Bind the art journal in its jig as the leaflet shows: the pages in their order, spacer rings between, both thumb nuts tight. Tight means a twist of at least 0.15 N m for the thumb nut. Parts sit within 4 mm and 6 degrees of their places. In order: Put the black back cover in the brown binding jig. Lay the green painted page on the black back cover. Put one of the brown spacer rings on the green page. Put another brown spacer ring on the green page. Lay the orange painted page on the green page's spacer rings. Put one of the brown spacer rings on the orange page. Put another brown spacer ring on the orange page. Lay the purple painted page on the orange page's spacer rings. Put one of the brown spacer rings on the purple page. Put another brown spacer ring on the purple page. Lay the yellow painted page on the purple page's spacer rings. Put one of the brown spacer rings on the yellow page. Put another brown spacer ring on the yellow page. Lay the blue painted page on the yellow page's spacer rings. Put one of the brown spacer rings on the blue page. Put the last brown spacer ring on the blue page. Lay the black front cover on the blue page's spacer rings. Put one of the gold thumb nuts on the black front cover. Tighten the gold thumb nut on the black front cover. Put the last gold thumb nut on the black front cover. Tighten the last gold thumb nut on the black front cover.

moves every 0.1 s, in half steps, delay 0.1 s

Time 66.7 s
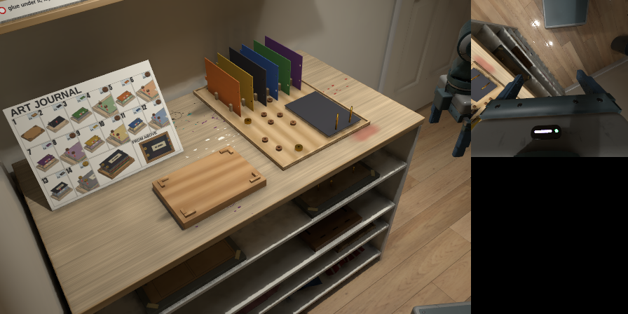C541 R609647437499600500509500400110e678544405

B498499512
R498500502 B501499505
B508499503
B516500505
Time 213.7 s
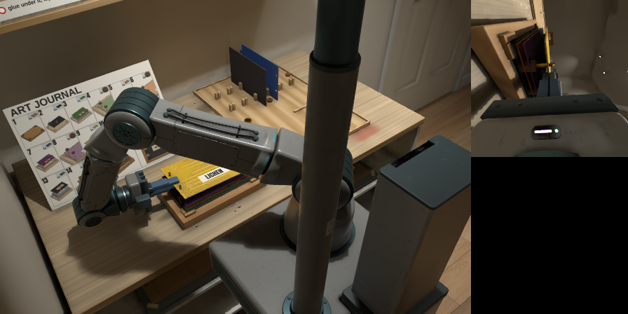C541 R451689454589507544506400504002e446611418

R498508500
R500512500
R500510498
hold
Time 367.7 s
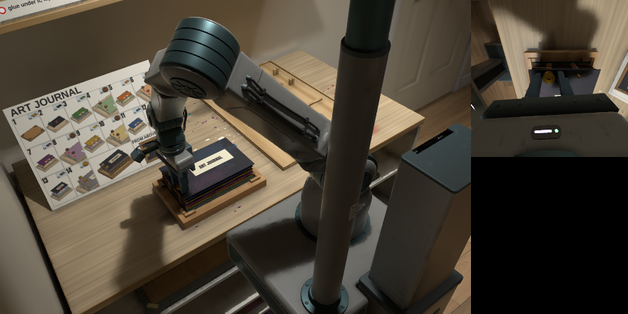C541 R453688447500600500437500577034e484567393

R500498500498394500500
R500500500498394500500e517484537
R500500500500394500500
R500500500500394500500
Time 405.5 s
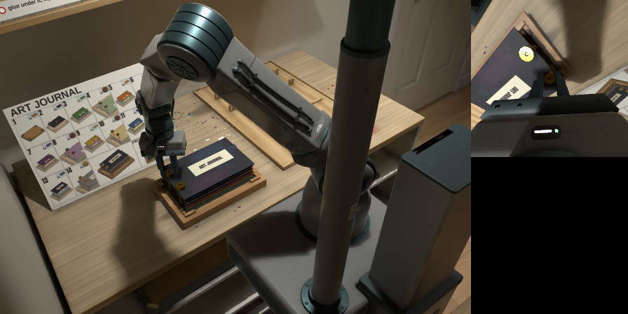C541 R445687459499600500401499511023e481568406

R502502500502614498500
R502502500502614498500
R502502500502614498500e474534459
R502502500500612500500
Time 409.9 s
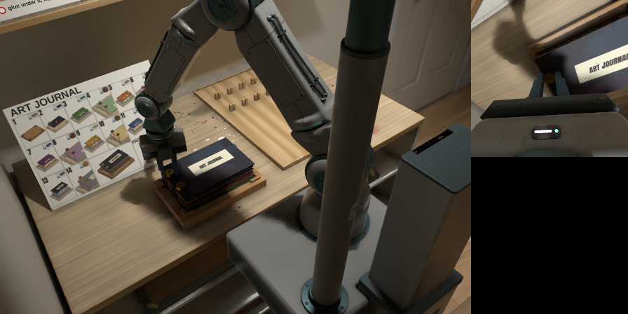C541 R445687459500600500599500516023e497561437

R500500500500612500500e480500464
R500500500500612500500
R500500500502612500500
R500502500502612498500
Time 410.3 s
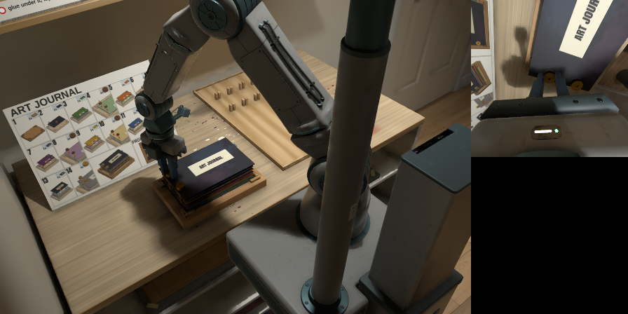C541 R445687459500600500578500438023e493561429

R500502500500612498500
R500502500500612500500
R500502500502612500500e481510461
R500502500502612500500
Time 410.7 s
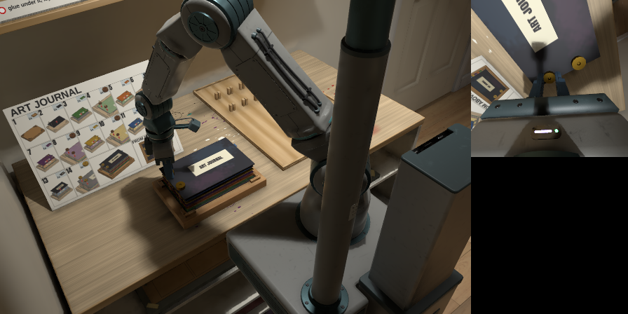C541 R445687459500600500507500400023e489562423

R500502498502612500500
R500502498500612500500e477512462
R500502500500612500500
R500502500500612498500
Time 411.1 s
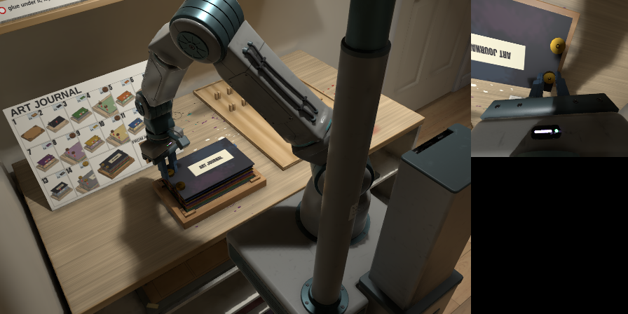C541 R445687459500600500432500427023e485564415

R502502500500612498500
R502502500502612498500e478522458
R500502500502612498500
R500502500502612500500
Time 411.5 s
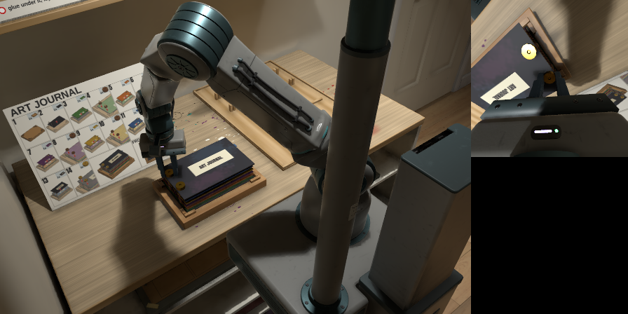C541 R445687459500600500400500501023e481568407

R500502500502604500500e477526460
R500502500500566500500
R500502500500526500500
hold
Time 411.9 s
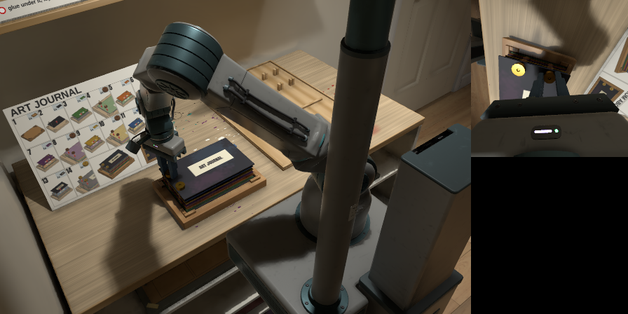C541 R445687459500600500417500555023e477572400

hold
R502502500500502500516
hold
hold
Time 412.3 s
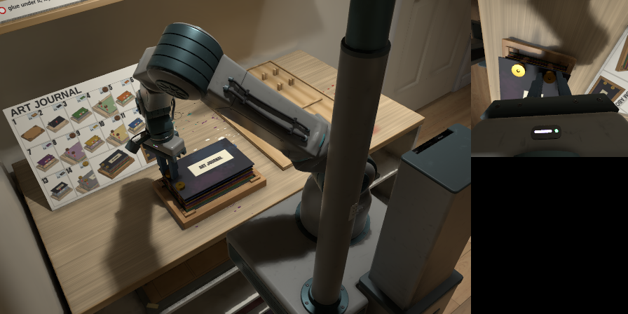C541 R445687459500600500418500557039e477572400

R500500500
R500496500
R500480500
R500456500
R500428500
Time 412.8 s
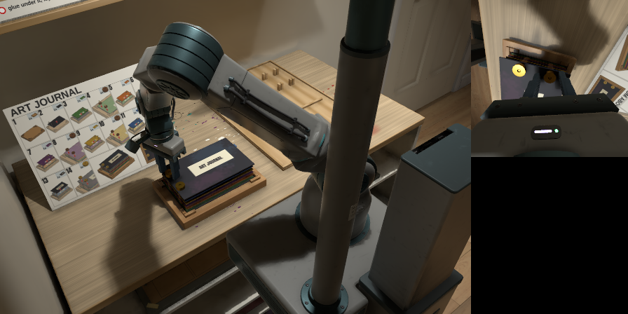C541 R445687459500600500418500558039e478572399

R500408500e543466480
R500402500
R500408500
R500432502
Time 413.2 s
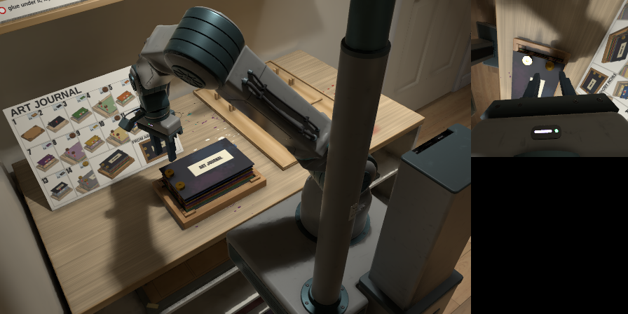C541 R445671459499600500418500558039e487564396

R502458502
R500480500
hold
hold
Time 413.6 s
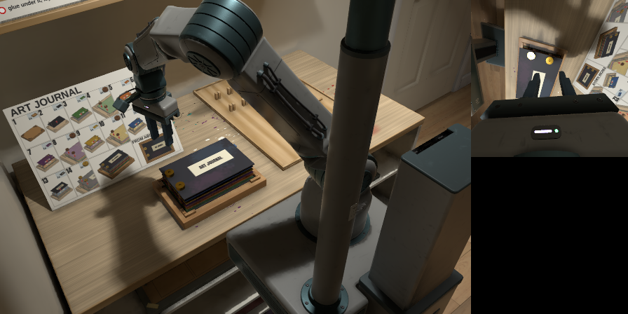C541 R445658459499600500418500558039e492561395

hold
hold
hold
hold
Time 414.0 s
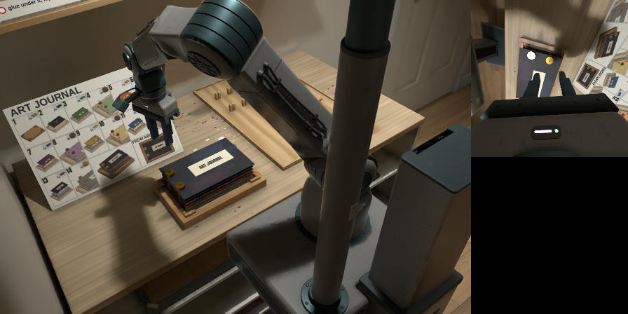C541 R445658459500600500418500558039e492561395

hold
hold
hold
hold
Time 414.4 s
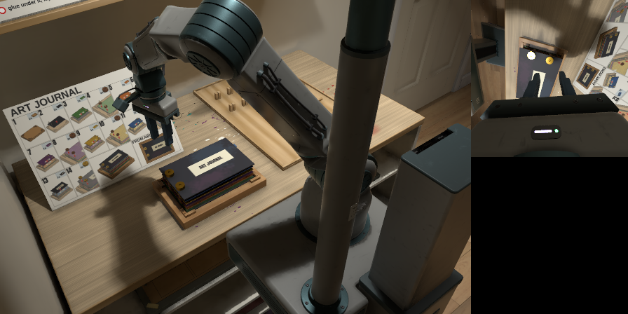C541 R445658459500600500418500558039e492561395

done
